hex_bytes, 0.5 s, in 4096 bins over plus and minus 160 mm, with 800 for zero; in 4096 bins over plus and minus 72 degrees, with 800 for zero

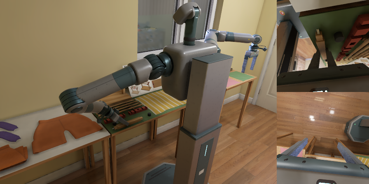R 941 554 1604, 0 100 0, -82 0 -57, 128. L -76 820 1180, 58 71 40, -56 0 83, 23. Base. Camera 1622, 1 44 90, 100 -2 0

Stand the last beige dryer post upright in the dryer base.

80080080080080080000069587967A7FD854867FFE800800800
